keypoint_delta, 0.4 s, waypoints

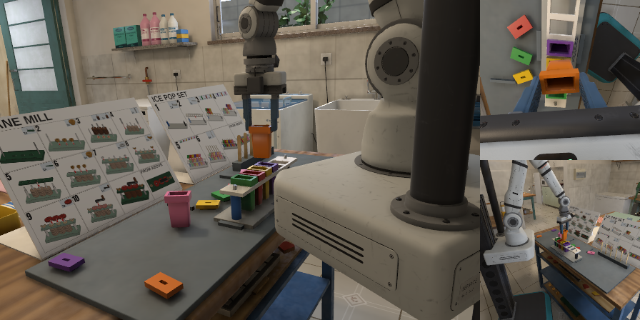R 42 148 834, -1 100 0, 93 1 -36, 51. Base. Camera 1171, -1 26 96, 100 5 0

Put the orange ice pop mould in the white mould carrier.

R528516551515501507489500496
